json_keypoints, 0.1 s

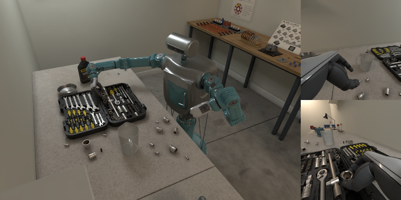R 600 -334 931, -32 57 -76, 87 49 1, 16, tips 15 24 124, 15 65 126, 7 45 62. L 519 394 1143, -6 -61 -79, -100 9 0, 17, tips 15 -24 124, 15 -70 126, 7 -43 74. Base. Camera 1190 894 1807, -53 -62 -57, -76 65 1
{"right": {"points": [638.5, -402.2, 1021.6, 584.6, -342.8, 930.5, 616.3, -324.8, 930.8], "thumb": [15.0, 23.8, 124.4], "index": [14.8, 65.4, 125.8], "middle": [6.8, 45.0, 62.1]}, "left": {"points": [526.0, 467.3, 1237.5, 501.0, 395.7, 1142.7, 537.7, 392.5, 1142.6], "thumb": [14.9, -24.4, 124.4], "index": [15.0, -69.6, 125.6], "middle": [6.6, -43.0, 73.8]}, "base": [0.0, 0.0, 0.000]}

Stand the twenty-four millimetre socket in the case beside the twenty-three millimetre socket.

{"right": {"points": [638.5, -402.2, 1016.6, 591.0, -339.2, 925.6, 609.9, -328.4, 925.8], "thumb": [16.9, 46.3, 118.3], "index": [18.2, 43.4, 118.5], "middle": [6.8, 45.1, 62.1]}, "left": {"points": [526.3, 467.3, 1237.3, 501.5, 395.6, 1142.6, 537.6, 392.4, 1142.5], "thumb": [15.0, -24.9, 124.4], "index": [15.0, -68.9, 125.5], "middle": [6.6, -43.1, 74.0]}}
